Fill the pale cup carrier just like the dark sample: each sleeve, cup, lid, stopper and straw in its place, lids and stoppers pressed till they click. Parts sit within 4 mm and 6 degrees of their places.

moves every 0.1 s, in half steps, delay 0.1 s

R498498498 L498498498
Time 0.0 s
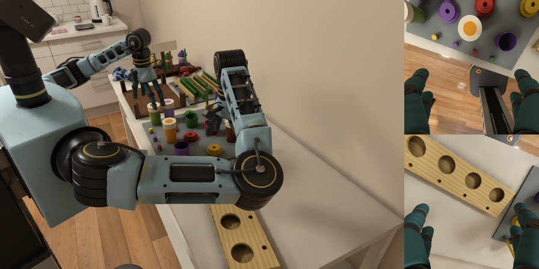C534 R515613413500600500430500571112t519434631i519566631m481566631r481434631e521590344 L443615484500600500570500429112t519566631i519434631m481434631r481566631e374591493

R498494498 L498494498
R498482498e500484502 L498482498e502484500
R498466498e500468502 L498466498e502466500
R498448498e500452504 L498448498e504452500
R498440498e500446504 L498440498e504446500
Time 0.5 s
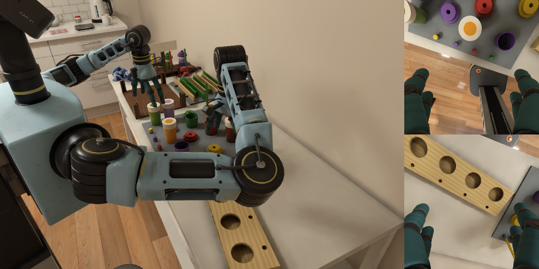C534 R515609413500600500430500571112t519434631i519566631m481566631r481434631e521586344 L443610484500600500570500429112t519566631i519434631m481434631r481566631e374586493

R498440498e500444504 L500438498e504446500
R500442498e500446504 L500442498e504446500
R500446498e500448502 L500448498e502448500
R500446498e500448502 L498448498e502448500
R498448498e500448502 L498448498e502450500
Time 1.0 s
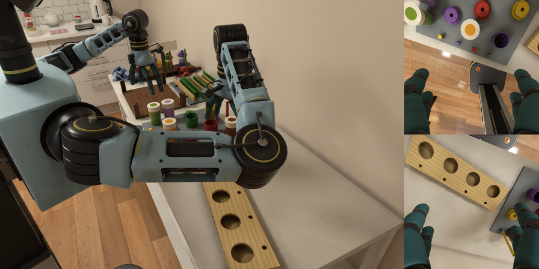C534 R515597413500600500430500571112t519434631i519566631m481566631r481434631e521574344 L444598484500600500570500429112t519566631i519434631m481434631r481566631e374575493

R498450498e500452502 L498450498e502452500
R498460498e500456500 L498460498e500456500
R498474498e500468498 L498474498e498468498
hold
hold
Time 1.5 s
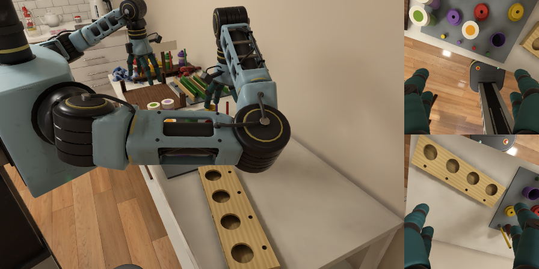C534 R515589413500600500430500571112t519434631i519566631m481566631r481434631e521566344 L443590484500600500570500429112t519566631i519434631m481434631r481566631e374567493

hold
hold
hold
B502503500
B505510501
L498500502 B509518502
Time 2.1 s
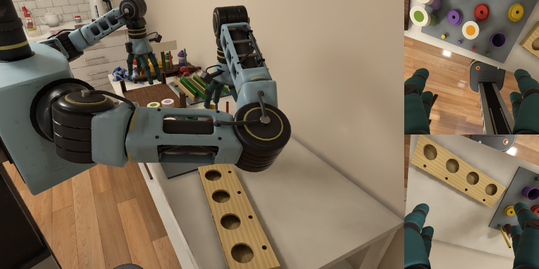C534 R515589414500600500430500571112t519434631i519566631m481566631r481434631e521566346 L443590485500600500570500429112t519566631i519434631m481434631r481566631e373567495

B513526502
B516533503
B519540503
R496498500 B522546504
B525551504
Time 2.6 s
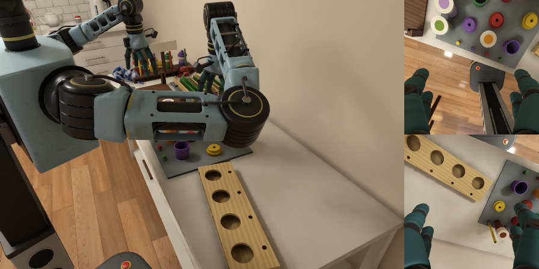C534 R507589436500600500429500570112t519434631i519566631m481566631r481434631e514566367 L435590506500600500571500430112t519566631i519434631m481434631r481566631e365567514

B528555505
B529559505
B530561505
B531563505
B531564506
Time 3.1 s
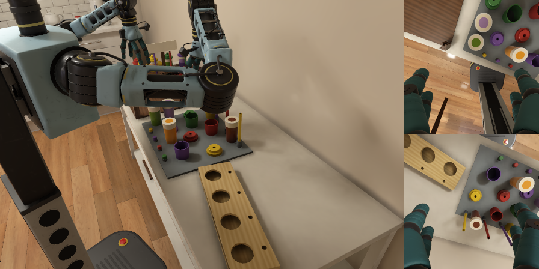C534 R494589472500600500428500569112t519434631i519566631m481566631r481434631e503566403 L421590541500600500572500431112t519566631i519434631m481434631r481566631e351567547

B531564506
B531562505
B529559505
B527556505
B526552504
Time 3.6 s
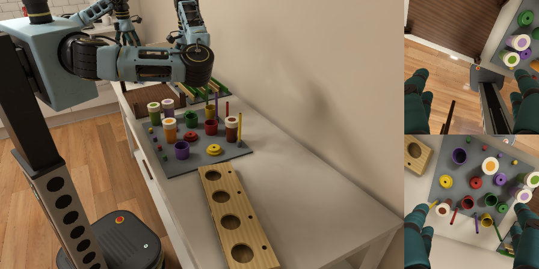C534 R480589509500600500426500567112t519434631i519566631m481566631r481434631e490566440 L406591576500600500574500432112t519566631i519434631m481434631r481566631e336567581

B524547504
B520541504
B517534503
B513527502
B510520502
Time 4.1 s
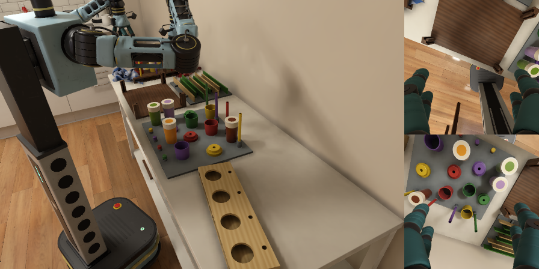C534 R471589532500600499425500567112t519434631i519566631m481566631r481434631e482566462 L395591598500600500575500433112t519566631i519434631m481434631r481566631e326566602

B506512501
hold
hold
hold
hold
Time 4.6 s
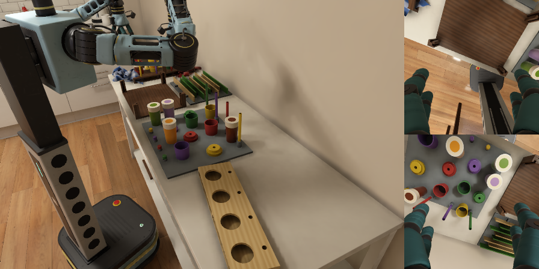C534 R470589534500600500425500566112t519434631i519566631m481566631r481434631e481566466 L395590601500600500575500433112t519566631i519434631m481434631r481566631e325566605

hold
L496500502500502500500
L498500500500508500500e500488502
L498498496500516500500e496478502
L500498496500528500500e492474503
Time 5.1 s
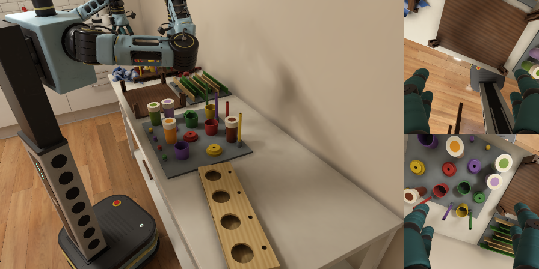C534 R470589535500600500425500566112t519434631i519566631m481566631r481434631e481566466 L394590601500600500572500431112t519566631i519434631m481434631r481566631e324565605

L498498498500538500500e494470503
L498500498500544500500e492468501
L498498498500546500500e490462503
L498498498500548500500e490462501
Re500500502 L498500498502548500500e492464501
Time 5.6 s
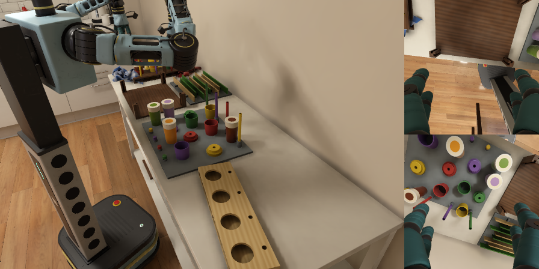C534 R470589535500600500425500566112t519434631i519566631m481566631r481434631e481566466 L394591601499600500547501412112t519566631i519434631m481434631r481566631e322558606

L498496498500548500500
L498498498500548500500
L498498498500548502500
L500500500500548502500
L500500498500548502500
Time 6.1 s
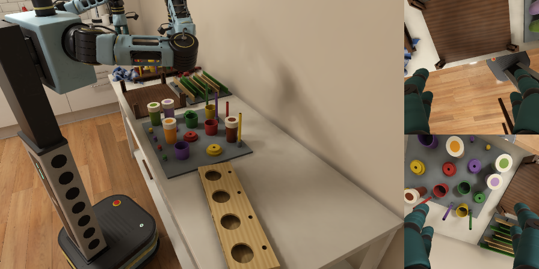C534 R470589535500600500425500566112t519434631i519566631m481566631r481434631e481566466 L394590601499600501514501401112t519566631i519434631m481434631r481566631e321555606

L498500498500548500500
L498498498502548500500
L498498498502548500500
L498498498500548502500
L498500498500548502500
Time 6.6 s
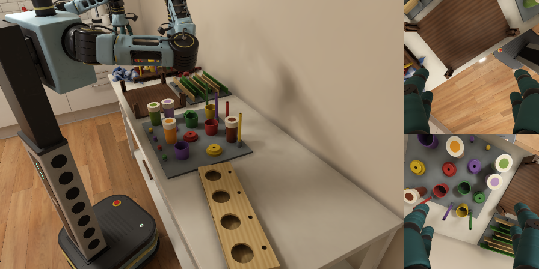C534 R470589535500600500425500566112t519434631i519566631m481566631r481434631e481566466 L394590601499600502478502402112t519566631i519434631m481434631r481566631e321556606

L500500498500548502500e502494500
L500498498500548500500
L498498498500548500500
L498498498500548500500
L498500498500548502500
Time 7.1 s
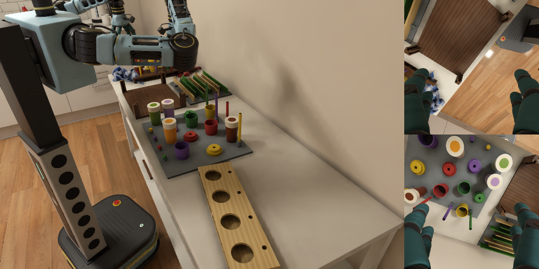C534 R470589535500600500425500566112t519434631i519566631m481566631r481434631e481565466 L394590601499600503445502416112t519566631i519434631m481434631r481566631e321555606

L498500498500548502500
L500500498500548502500
L500498498502548500500
L498498498502548500500
L498498498500548500500
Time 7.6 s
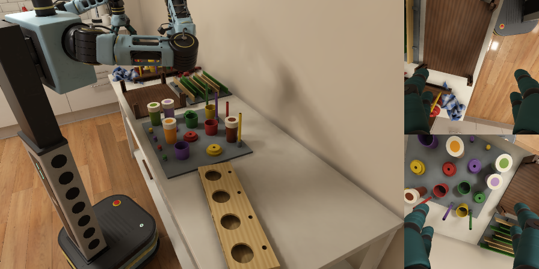C534 R470589535500600500425500566112t519434631i519566631m481566631r481434631e481565466 L394590601499600504420502441112t519566631i519434631m481434631r481566631e321555606

L498498498500548502500
L498500498500548502500
L498500498500548502500
L498500498500548500500
L498498498500548500500
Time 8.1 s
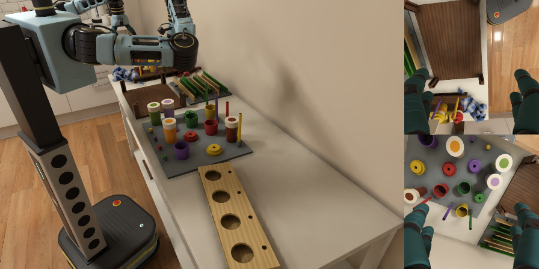C534 R470589535500600500425500566112t519434631i519566631m481566631r481434631e481565466 L394590601499600504404501473112t519566631i519434631m481434631r481566631e321556606

L498498498502548500500
L498498498502544502500
L500500498500538502500
L500500498500528500500
L498500498500516500500e504510502
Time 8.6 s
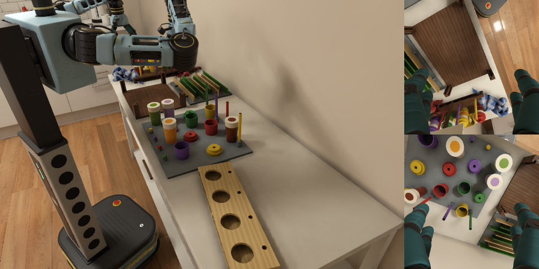C534 R470589535500600500425500566112t519434631i519566631m481566631r481434631e481565466 L394590601500600505400500503112t519566631i519434631m481434631r481566631e321556606

hold
hold
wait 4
L498498496
hold
L498498496
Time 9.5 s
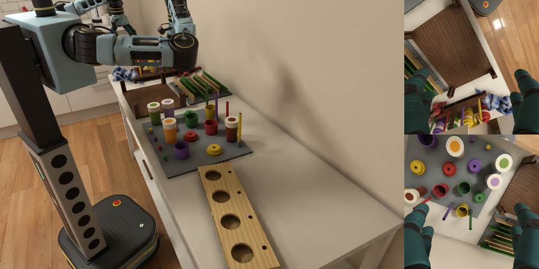C534 R470589535500600500425500566112t519434631i519566631m481566631r481434631e481566466 L394590601500600505400500506112t519566631i519434631m481434631r481566631e321557606

hold
hold
R502518496500506500500t500512500i500488500m500488500r500512500e501498490
R503538494500512500500e502496480
R507568489500522500500t500511500i500489500m500489500r500511500e503494468
R511590487500530500500t500510499i500490499m500490499r500510499e502504460
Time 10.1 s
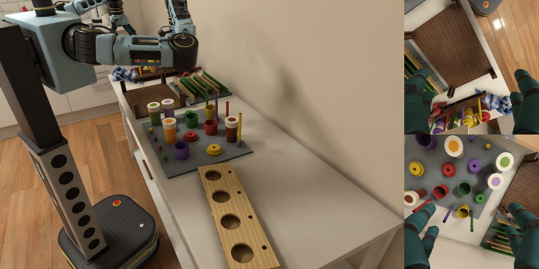C534 R471595534500600500429500571093t519446631i519555632m481555632r481445632e481565463 L394590601500600505400500506112t519566631i519434631m481434631r481566631e321557606

R513606485500534500500t500511500i500490500m500490500r500510500
R515612484502536500500t500511500i500489500m500489500r500511500
R513608487502534500500t500501500i500495500m500495500r500505500
R511596487502532498500t500507500i500489500m500489500r500511500
R509574489500524498500t500504500i500497500m500497500r500503500
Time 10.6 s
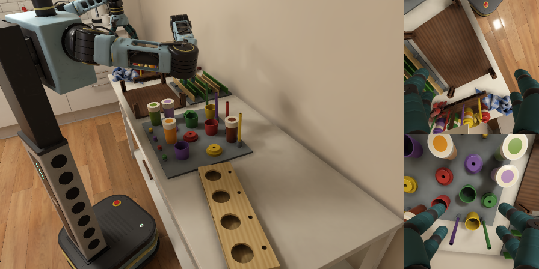C534 R474617532500600500449500586071t519456631i519543631m481543631r481457631e481571456 L394590601500600505400500506112t519566631i519434631m481434631r481566631e321557606

R505552491500518498500i500496500m500496500r500504500
R501528494t500507499i500489499m500489499r500511499
R500514496t500515498i500476496m500476496r500524496
Rt500499500i500501500m500501500r500499500
hold
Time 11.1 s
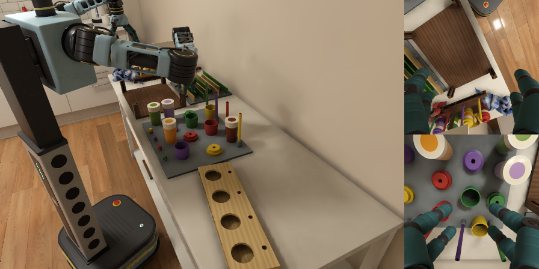C534 R475624531500600499456501590040t519470630i519526630m481526630r481474630e480573455 L394590601500600505400500506112t519566631i519434631m481434631r481566631e321557606

Rt500492501i500513501m500513501r500487501
Rt500497500
hold
hold
R498496498
hold
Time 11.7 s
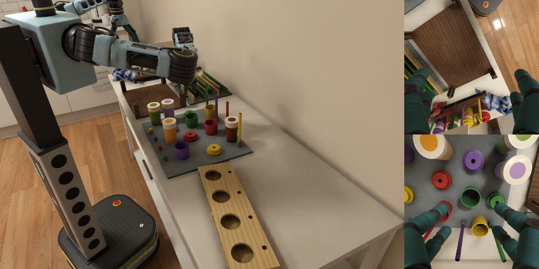C534 R475624531500600499456501590061t519461631i519539631m481539631r481461631e480573455 L394590601500600505400500506112t519566631i519434631m481434631r481566631e321557606

hold
hold
R500520498
R502546500
R506580501
R510604501
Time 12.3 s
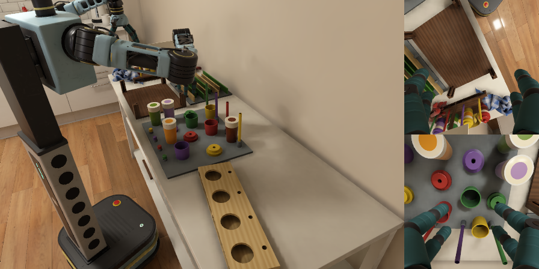C534 R475629531500600499456501590061t519461631i519539631m481539631r481461631e480575455 L394590601500600505400500506112t519566631i519434631m481434631r481566631e321557606

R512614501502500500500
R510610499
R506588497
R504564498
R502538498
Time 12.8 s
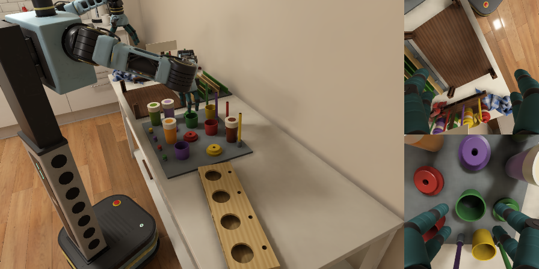C534 R477650531500600499456501590061t519461631i519539631m481539631r481461631e477582456 L394590601500600505400500506112t519566631i519434631m481434631r481566631e321557606

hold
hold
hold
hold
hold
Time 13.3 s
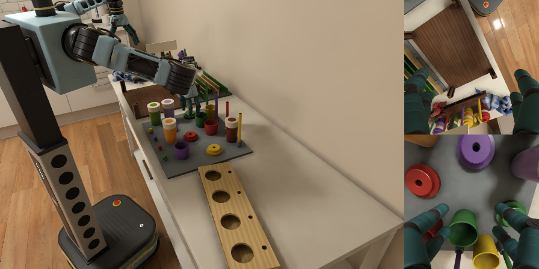C534 R478654531500600500456500590061t519461631i519539631m481539631r481461631e477583456 L394590601500600505400500506112t519566631i519434631m481434631r481566631e321557606

R500492500500492500500e503492506
R504484500500484500500e505486506
R510474501500472500500
R514468501500464500500
R516464500500458500500
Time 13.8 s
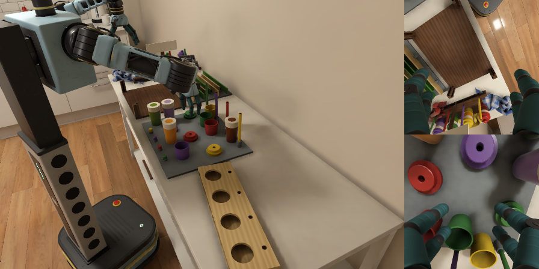C534 R479651531500600500447500585061t519461631i519539631m481539631r481461631e478580456 L394590601500600505400500506112t519566631i519434631m481434631r481566631e321557606

R516464500500454500500
R516464500500452500500
R516466500500452500500
R516466500500454500500
R516466500500454500500
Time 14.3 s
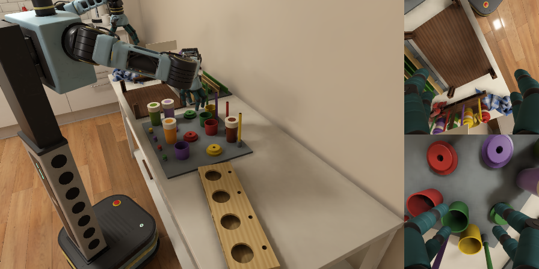C534 R482645532500600500424500565061t519461631i519539631m481539631r481461631e479578456 L394590601500600505400500506112t519566631i519434631m481434631r481566631e321557606

R516468498500454500500
R518468500500452500500
R518468500500452500500
R516468500500454500500
R516468500500454498500
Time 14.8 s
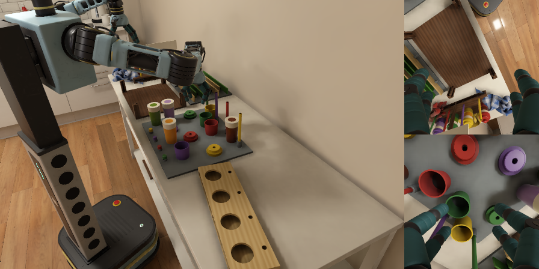C534 R487637532500600500405500532061t519461631i519539631m481539631r481461631e480574456 L394590601500600505400500506112t519566631i519434631m481434631r481566631e321557606

R516470500500454498500
R514476501500458500500
R512480499500464500500
R510488499500470500500
R508490499500476500500
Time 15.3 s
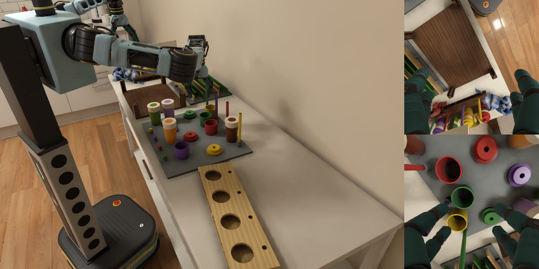C534 R490632532500600500400500501061t519461631i519539631m481539631r481461631e480572456 L394590601500600505400500506112t519566631i519434631m481434631r481566631e321557606

R506494499500482500500
R504494500500484500500
R504496500500486498500
R504498500500488498500
R504500500500488500500
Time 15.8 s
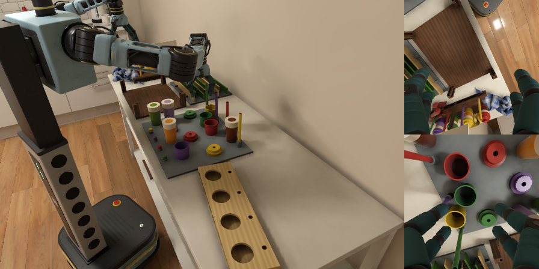C534 R491631532500600500401500488061t519461631i519539631m481539631r481461631e480572456 L394590601500600505400500506112t519566631i519434631m481434631r481566631e321557606

R502502500500488500500
R502502498500488500500
R502508498500486500500
R504526498500486500500
R504544500500484500500
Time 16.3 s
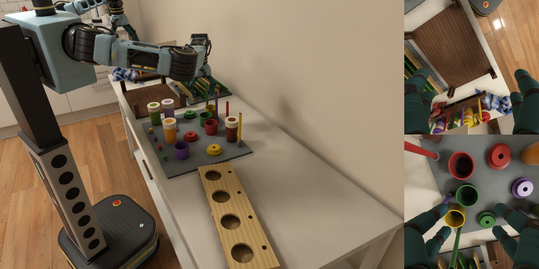C534 R492632532500600500402500479061t519461631i519539631m481539631r481461631e480572457 L394590601500600505400500506112t519566631i519434631m481434631r481566631e321557606

R504552500e497512508
R502550500
R500532498
hold
hold
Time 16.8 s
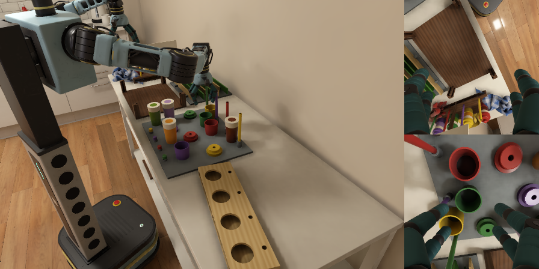C534 R493641533500600499404499473061t519461631i519539631m481539631r481461631e480575458 L394590601500600505400500506112t519566631i519434631m481434631r481566631e321557606

R498500498
hold
hold
R500518498
R504536498
R506554497
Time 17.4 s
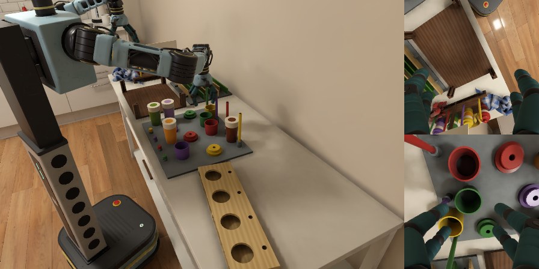C534 R493643532500600500404500473061t519461631i519539631m481539631r481461631e479576458 L394590601500600505400500506112t519566631i519434631m481434631r481566631e321557606

R508562497
R506566497502498498500
R504566498t500505500i500495500m500495500r500505500
R502558500
R500546498t500505500i500495500m500495500r500505500
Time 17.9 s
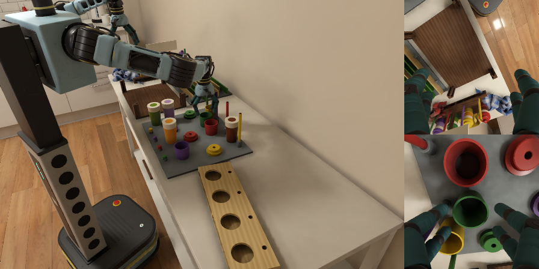C534 R495657532500600500404500472057t519464631i519537631m481537631r481463631e478581461 L394590601500600505400500506112t519566631i519434631m481434631r481566631e321557606

R500528498t500505500i500495500m500495500r500505500
Rt500505500i500495500m500495500r500505500
Rt500505500i500495500m500495500r500505500
R498500498t500500499i500499500m500500499r500501500
Rt500505499i500491499m500491499r500509499
